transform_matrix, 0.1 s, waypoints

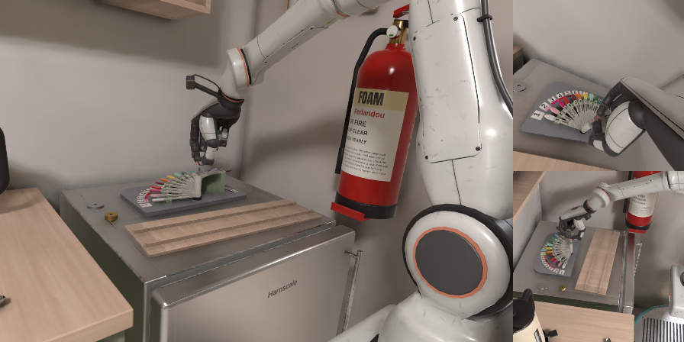R 712 -15 110, 2 7 -100, 98 -19 0, 5, tips 25 47 155, 26 82 157, 9 64 89, -15 60 80, -31 60 72. Base. Camera -49 430 321, 74 -63 -24, -62 -78 11
matrix: 0.193 0.981 0.016 0.712 0.978 -0.193 0.073 -0.015 0.074 0.002 -0.997 0.110; gripper: 0.005; thumb: 0.025 0.047 0.155; index: 0.026 0.082 0.157; middle: 0.009 0.064 0.089; ring: -0.015 0.060 0.080; little: -0.031 0.060 0.072
base: 0.000 0.000 0.000

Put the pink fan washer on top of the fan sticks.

matrix: 0.189 0.982 0.015 0.712 0.979 -0.189 0.075 -0.014 0.076 0.001 -0.997 0.109; gripper: 0.000; thumb: 0.025 0.054 0.152; index: 0.027 0.076 0.154; ring: -0.015 0.061 0.079; little: -0.030 0.059 0.073
base: 0.000 0.000 -0.001
